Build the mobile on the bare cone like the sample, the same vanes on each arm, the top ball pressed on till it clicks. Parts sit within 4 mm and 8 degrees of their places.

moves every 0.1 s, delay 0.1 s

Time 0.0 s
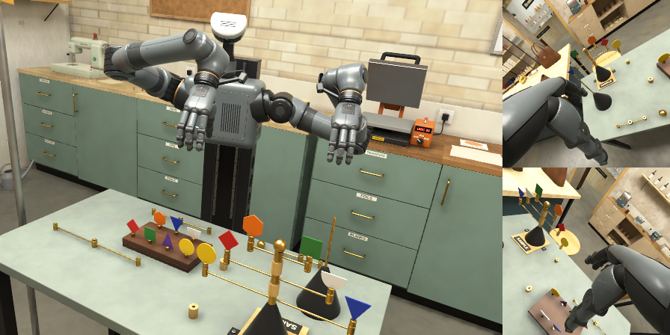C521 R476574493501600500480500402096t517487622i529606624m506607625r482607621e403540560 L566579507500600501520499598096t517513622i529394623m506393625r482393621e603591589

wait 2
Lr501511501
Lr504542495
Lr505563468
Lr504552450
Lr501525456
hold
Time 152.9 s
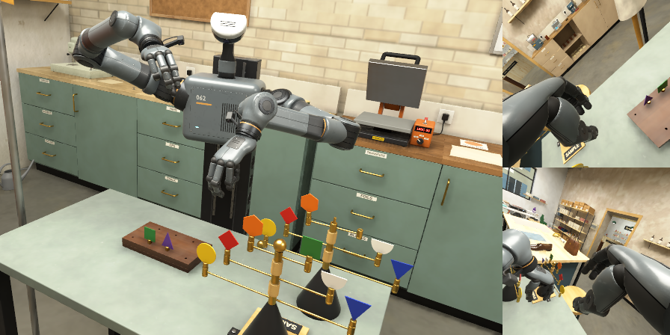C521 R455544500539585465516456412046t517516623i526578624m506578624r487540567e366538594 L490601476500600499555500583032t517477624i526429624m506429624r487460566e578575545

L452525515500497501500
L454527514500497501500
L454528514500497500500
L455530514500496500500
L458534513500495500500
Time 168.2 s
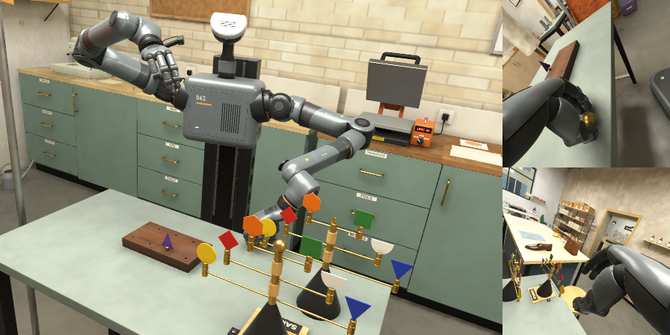C521 R455543500539585465517456412046t517516623i526578624m506578624r487540567e366538594 L523657510501600500600499509034t517478624i526429625m506428624r487460566e600581575

Lt500496500i499506500m500505500
Lt500496500i499506500m500505500
Lt500496500i499506500m500505500
Lt500496500i499506500m500505500
Lt500501500i500501500m500505500
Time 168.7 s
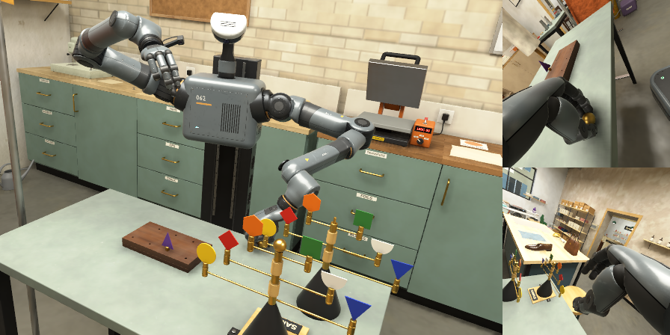C521 R455543500539585465516456412046t517516623i526578624m506578624r487540567e366538594 L523657510501600500600499509020t517474624i525437625m506437625r487460566e600581575

Lm500505500
Lt500498500i500502499m500501500
Lt501492499i500505499
Lt501489498i499507499m500501499r500500497
Lt501491498i500506499
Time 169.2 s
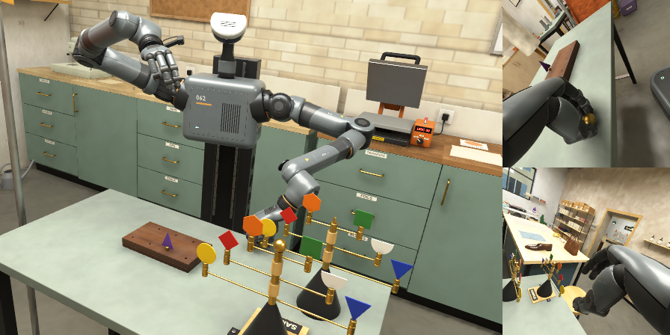C521 R455543500539585465516456412046t517516623i526578624m506578624r487540567e366538594 L523657510501600500600499509019t517474624i525438625m506439625r487460566e600581575

L500497500t501491498m500503498r500500497
L500487500r500500497
L501474500500499500500i499506498r500500497
L505461500500496500500r500500497
L510454499500493500500t501491498i499507498m500503499r500500497
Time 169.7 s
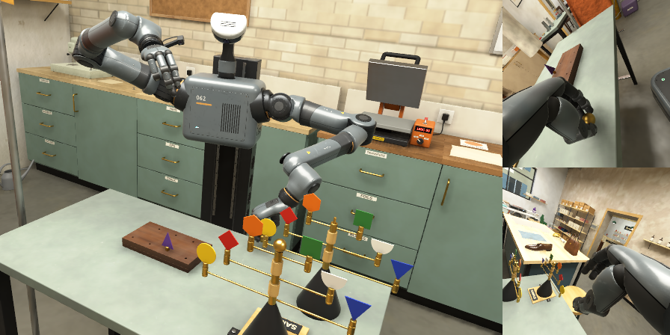C521 R455544500539585465516456412046t517516623i526578624m506578624r487540567e366538594 L523649510501600500599499510018t517473624i525438625m506439624r487460561e601578575

L514451493500491500500t501489498
L517452487501491501500t501488497i499508498m500504499r500499498
R500500500 L520454481501491501500
L521457478500491500500t501489497i499508497r500499499
L522458475500492500500
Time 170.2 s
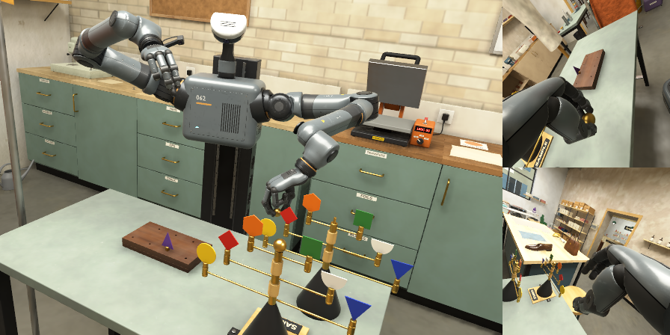C521 R455544500539585465517456412046t517516623i526578624m506578624r487540567e366538594 L533621502500600500596500528018t516473624i525438626m506439624r487459558e601557581

L523459473500492500500r500499499e498496496
L523462471500492500500e498504491
L523464468500492500500e498512487
L524466466500492499500e496517481
L524468465500492499500e493516476
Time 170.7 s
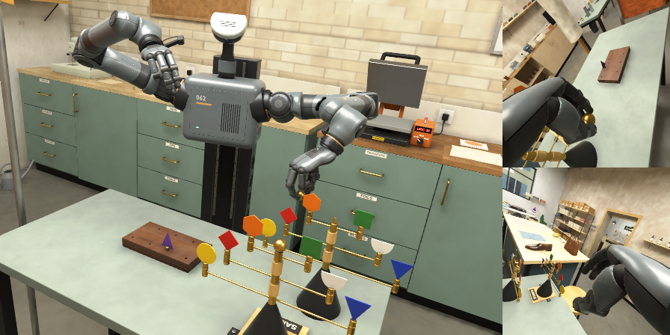C521 R455543500539585465516456412046t517516623i526578624m506578624r487540567e366538594 L545601486500600500591500542018t516473624i525439625m506439624r487458557e600560576

L523470464500491500500
L522472462500491500500
L522475458499490500500
L520481456499489499500
L516491453500488499500
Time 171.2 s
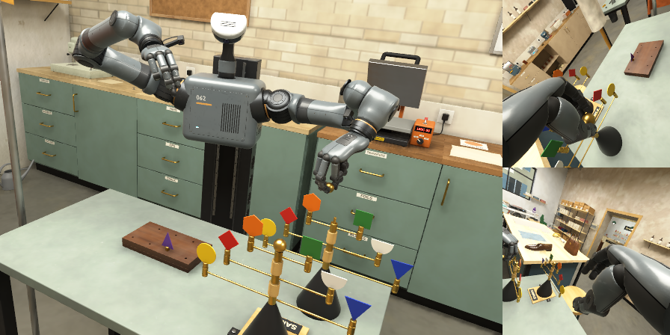C521 R455543500539585465516456412046t517516623i526578624m506578624r487540567e366538594 L557587464499600501582500557018t516473624i525439625m506439624r487458557e591566558

L510501454499487499500
L502511465499489499500
L497515478499492499500
L497510490499495500500
L499503498
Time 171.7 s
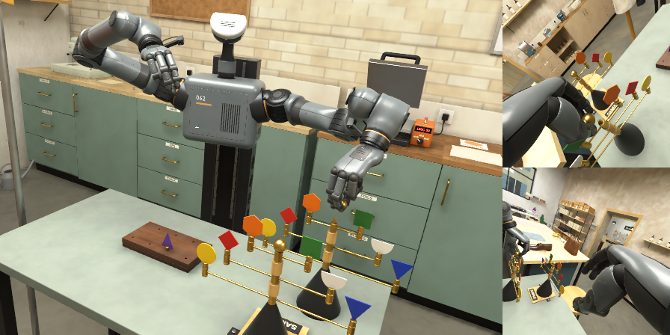C521 R455544500539585465516456412046t517516623i526578624m506578624r487540567e366538594 L558591448500600501571499570018t516473624i525439625m506439624r487458557e581569547

hold
hold
L497505502
L494510504
L496511504
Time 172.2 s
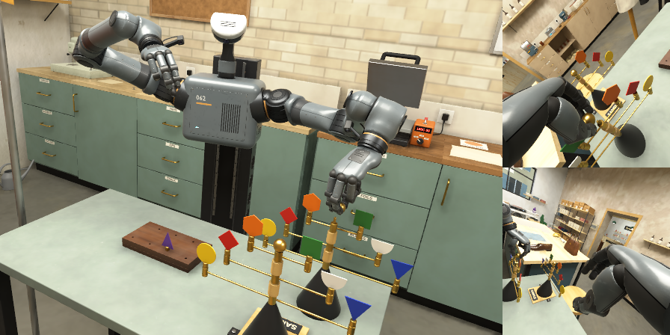C521 R455544500539585465516456412046t517516623i526578624m506578624r487540567e366538594 L557594449500600501571500571018t516473624i525439625m506439624r487458557e583570549

L499509502
L500507500
L499506500
L500507500
L500507500
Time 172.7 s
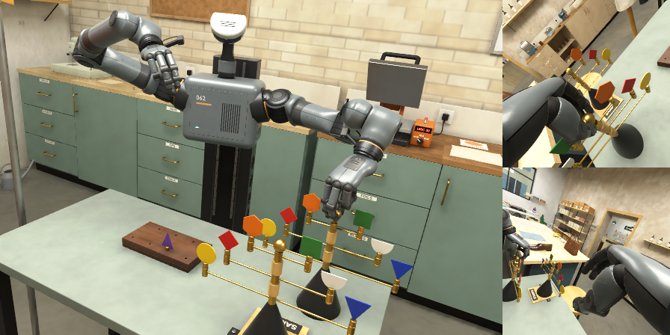C521 R455544500539585465516456412046t517516623i526578624m506578624r487540567e366538594 L557598449500600501571500571018t516473624i525439625m506439624r487458557e584572550

Lt503489497
hold
hold
hold
hold
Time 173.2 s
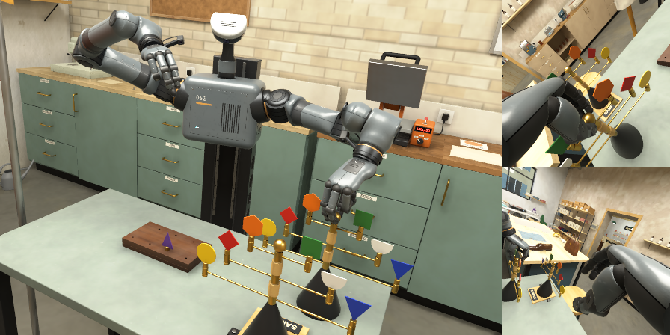C521 R455543500539585465516456412046t517516623i526578624m506578624r487540567e366538594 L557599449500600501571500571018t517473623i525438625m506439624r487458557e584572550

hold
L501499501
hold
hold
Lt500492498i499507498m500503498
Lt500497500i500502500m500501500
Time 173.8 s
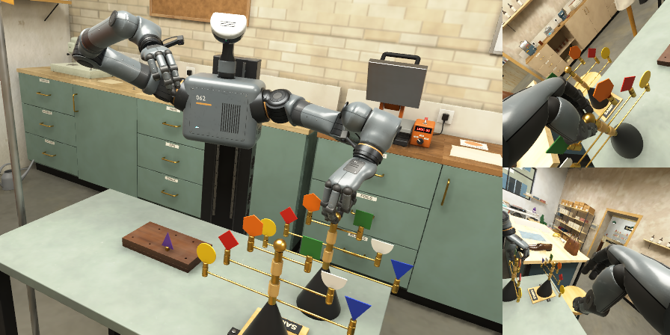C521 R455544500539585465516456412046t517516623i526578624m506578624r487540567e366538594 L557598449500600501571500571017t517473623i525438625m506439624r487458557e584572550

Lt500501500i500499500m500499500
Lt500501500i500499500m500499500
Lt500502500i500498500m500498500
Lt500502500i500498500m500498500
Lt500503500i500497500m500497500
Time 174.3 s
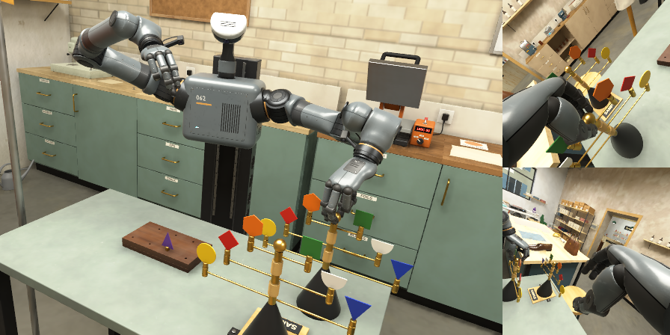C521 R455543500539585465516456412046t517516623i526578624m506578624r487540567e366538594 L557598450500600501571500571022t517475624i525436626m506437625r487458557e584572550

Lt500501500
Lt500499500m500498500r500500501
Li500498499m500497500r500501505
L499499500
L500494500r500501505
L500489500r500501505
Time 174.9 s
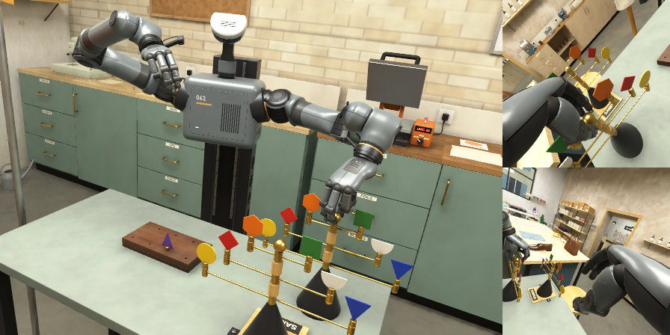C521 R455543500539585465517456412046t517516623i526578624m506578624r487540567e366538594 L557598450500600501571500571026t517475624i525432625m506432625r487459561e584572550

L500486500
L500487500r500501503e499491498
L501492499
Lr500500501
L500500500
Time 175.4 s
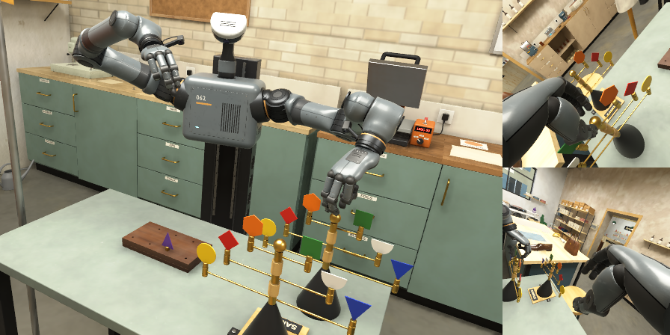C521 R455543500539585465517456412046t517516623i526578624m506578624r487540567e366537594 L557593449500600501571500571027t517475624i525432625m506432625r487460566e583569549

hold
Lt500497500i500502500m500503500
Lt500495500i500504500m500505500
Li500504500m500505500
Lt500496500i500505500m500505500
Lt500496500i500505500m500505500
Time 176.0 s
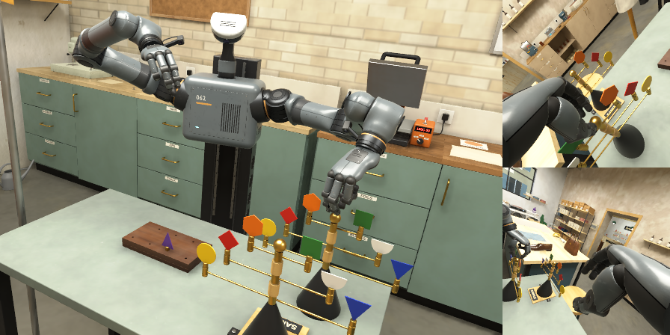C521 R455543500539585465516456412046t517516623i526578624m506578624r487540567e366537594 L557593449500600501571500571018t517471624i525435625m506437625r487460567e583569549

Lt500496500i500505500m500505500
Lt500496500i500505500m500506500
Lt500496500i500505500m500506500
Lt500496500i500505500m500506500
Lt500495500i500505500m500505500
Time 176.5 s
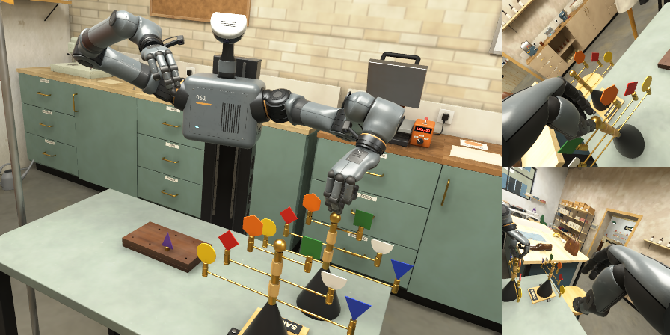C521 R455543500539585465516456412046t517516623i526578624m506578624r487540567e366537594 L557593449500600501571500571006t517465624i524442625m506444625r487460567e583569549

Lt500495500i500505500
L500503500t500495500
L500507500t500496499i500503499m500503499
L500508500t502482493i499510496m500509495r500500498
L500508500t502480491i499512495r500500497
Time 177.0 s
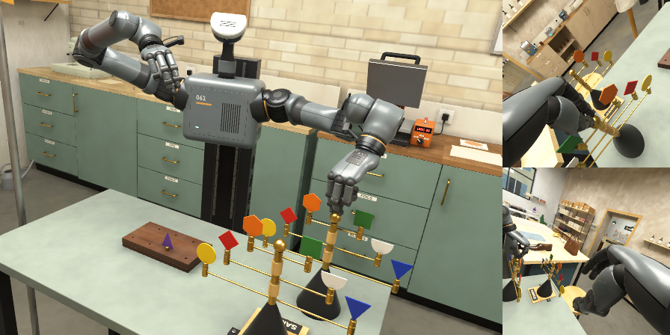C521 R455543500539585465516456412046t517516623i526578624m506578624r487540567e366537594 L557594449500600500571500571000t517460624i524448625m506450625r487460567e583570549

L500510501t504468484i499518492m500516491
L500513500t504474487i499515493m500512493r500500497
L501517499t503479491i499513495m500509496r500500497
L501520499t502485494i499510496m500506497
R501501497500500500500 Lt502490496i499508497m500504498r500499498
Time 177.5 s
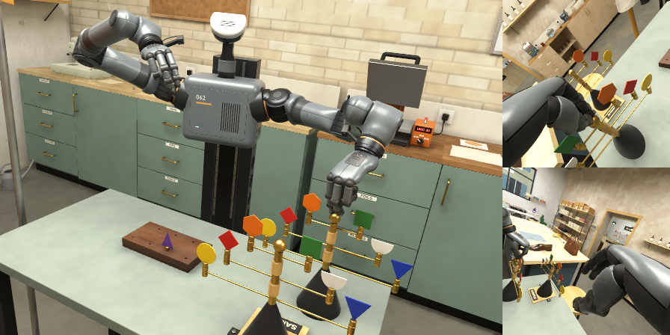C521 R455543501539585464516455412046t517516623i526578624m506578624r487540567e366537594 L557595450499600499570501571000t517457623i524448625m506454623r487460562e584570550

Lt501495498i500505498m500502499r500499500
Lt501496498i500504498r500500501
Lm500502499r500500502
L501518499t501495499r500500502
L501508499t501500500i500499500m500496501r500500502
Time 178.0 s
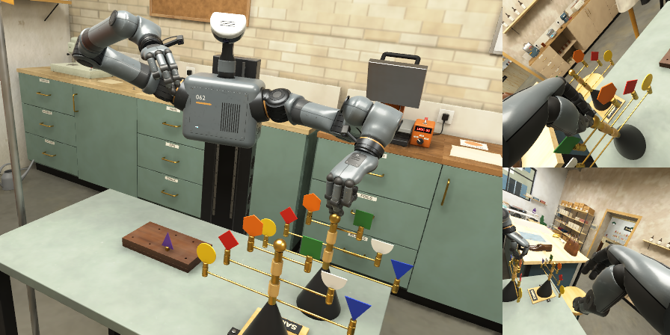C521 R455543501540585464516455412046t517516623i526578624m506578624r487540567e366538594 L557595449499600498570502571000t517458623i524448625m506453624r487459562e584570550

L501499499t500509501i501490501m500486501r500500503
L500497499t500516500i501485500m500484501r500501504
L500496500t499517501i501486500m500482501
L500497502t500510500
L500499502m500494500
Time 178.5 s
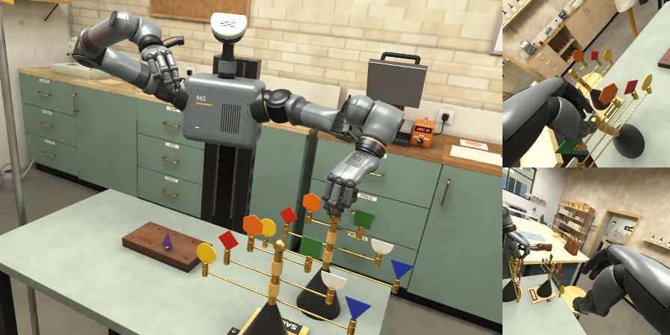C521 R455544500539585465516456412046t517516623i526578624m506578624r487540567e366538594 L557594449500600501571500571019t517471623i525435625m506437625r487460567e583570549

L500502500
L500504499
R500501499 L500507500
L500509501
L500509501
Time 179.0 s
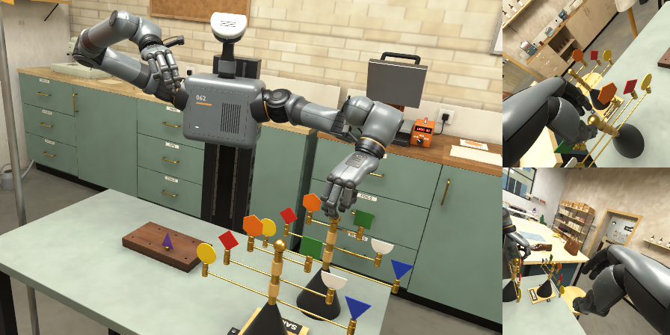C521 R455543500539585464516455412046t517516623i526578624m506578624r487540567e366537594 L557595449500600501571500571027t517475623i525431625m506431625r487460567e584570550

L500509501
hold
L501502500
L500500500
hold
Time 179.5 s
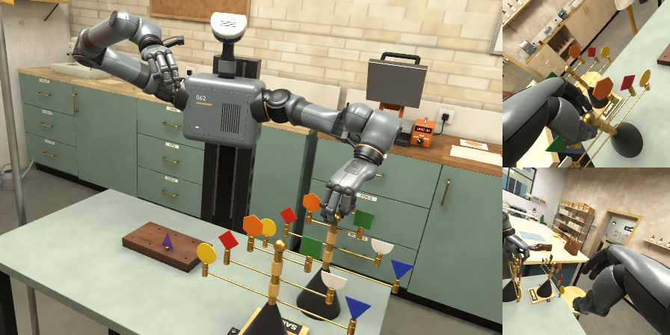C521 R455543500539585464516455412046t517516623i526578624m506578624r487540567e366538594 L558599449500600501571500571028t517475623i525431625m506431625r487460567e584572550

hold
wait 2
L500501500
hold
L500500500
hold
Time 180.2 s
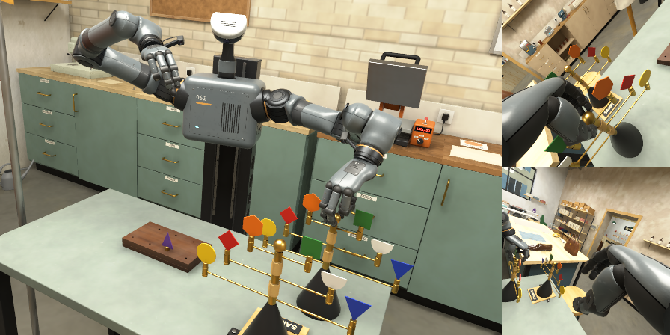C521 R455543500539585464516455412046t517516623i526578624m506578624r487540567e366538594 L557599449500600501571500571028t517475623i525431625m506431625r487460567e584572550

hold
Lt500495500i499506500m500505500
hold
Li499506500m500505500
Lt500501500i500501500m500505500
Lm500505500
Lt501500500i500503499m500501500
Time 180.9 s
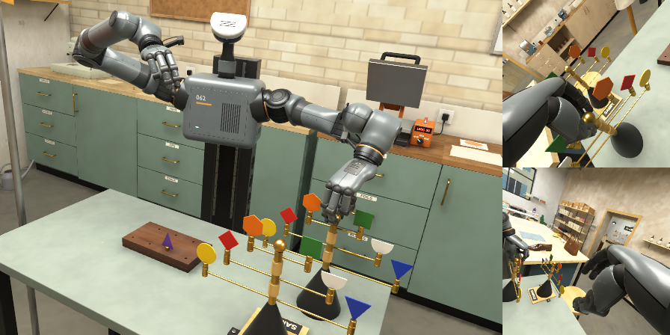C521 R455544500539585464516455412046t517516623i526578624m506578624r487540567e366538594 L557599449500600501571500571020t517473623i525435625m506438625r487460567e584572550

Lt500495499i500505499m500501499r500499499
Lr500500497
L500499501
L500496501r500500497
Lr500500497
L500496500r500499498
hold
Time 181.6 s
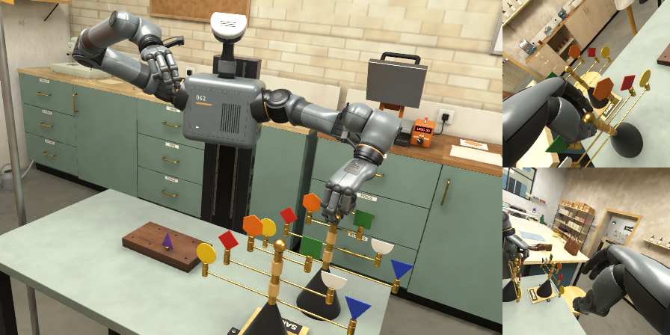C521 R455544500539585465516456412046t517516623i526578624m506578624r487540567e366538594 L557599449500600501571500571019t517472623i525436625m506438625r487460562e584572550

hold
hold
Lt501498500i500502500
Lt501500500i500499500m500499500
Lt500501500
Lt500502500i500498500m500498500
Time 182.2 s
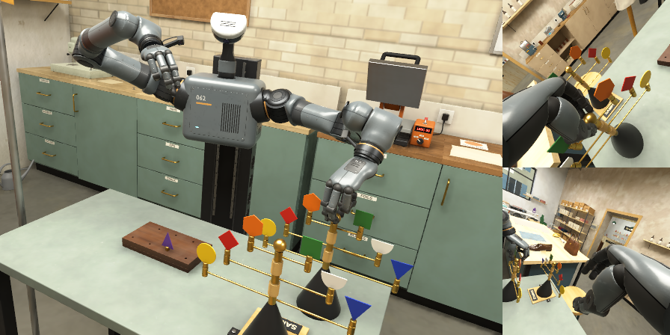C521 R455543500539585464516455412046t517516623i526578624m506578624r487540567e366538594 L557598449500600501571500571021t517473623i525435626m506437625r487459562e584571550

Lt500503500i500498500m500497500
Lt500503500i500497500m500497500
Lt500508500i501491499m500490500r500500502
Lt500511500i501488499m500487500r500501503
Lt500508500m500490500r500501504
Lt500504500
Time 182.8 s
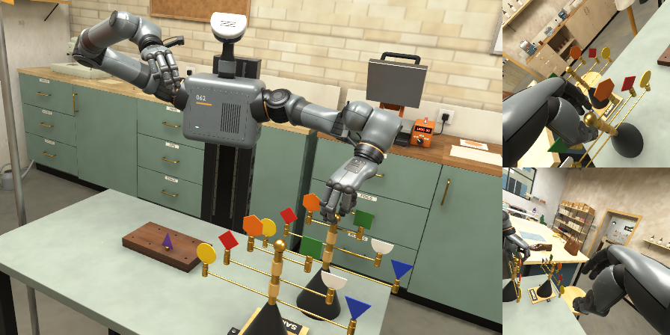C521 R455544500539585464516455412046t517516623i526578624m506578624r487540567e366538594 L557598449500600501571500571038t517481624i526427625m506427625r487459564e584571550

Li500499500
hold
L500495501
L500486501
L501476504
L501470510
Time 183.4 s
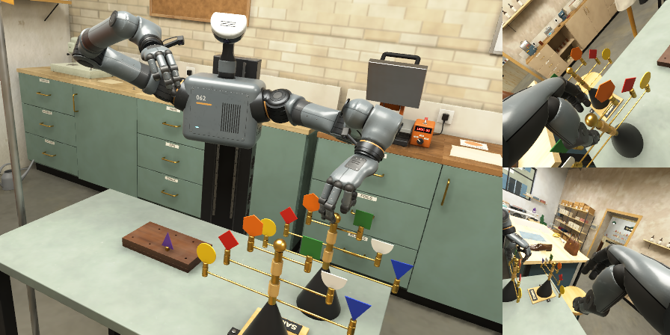C521 R455544500539585464516455412046t517516623i526578624m506578624r487540567e366538594 L557594450499600501571500571047t517485624i526422625m506422625r487460566e584569550

L502467517
L503467523
L504472523
L503478518e509488512
L502486511
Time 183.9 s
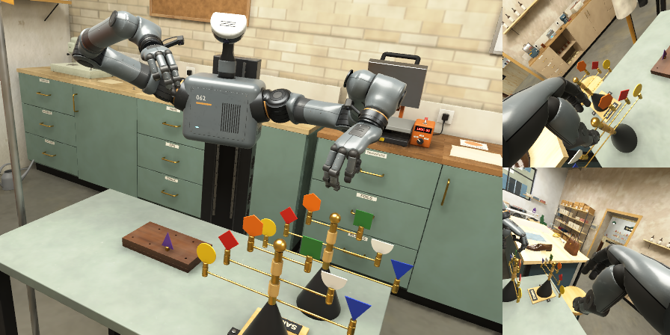C521 R455543500540585464516455412046t517516623i526578624m506578624r487540567e366538594 L559579458500600500571500571047t517485624i526422625m506422625r487460566e588565555

hold
L500500501
hold
hold
hold
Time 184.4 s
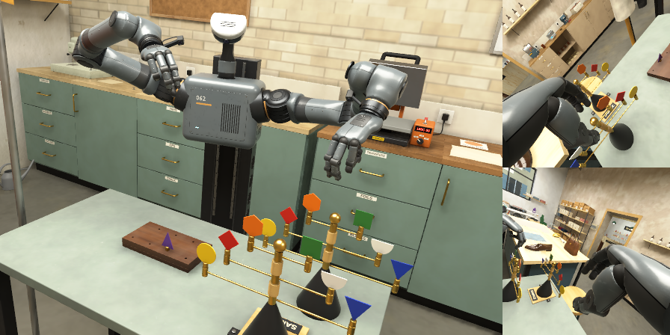C521 R455544500539585465516455412046t517516623i526578624m506578624r487540567e366538594 L559576461500600501571500571047t517485624i526422625m506422625r487460566e590562557

hold
hold
hold
hold
hold
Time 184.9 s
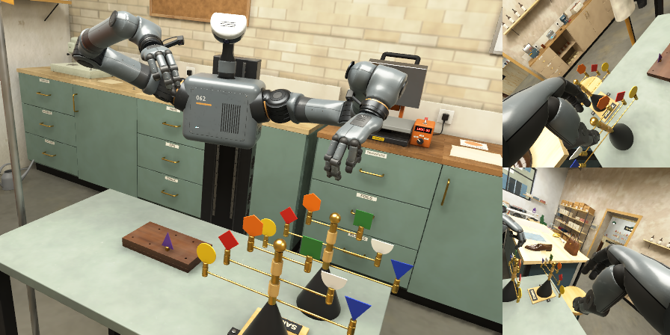C521 R455544500539585464516455412046t517516623i526578624m506578624r487540567e366538594 L559576461500600501571500571047t517485624i526422625m506422625r487460566e590562557

hold
hold
hold
hold
hold
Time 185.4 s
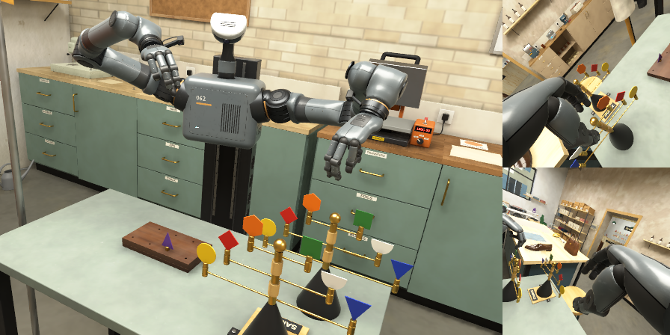C521 R455544500539585464516455412046t517516623i526578624m506578624r487540567e366538594 L559576461500600501571500571047t517485624i526422625m506422625r487460566e590562557

done
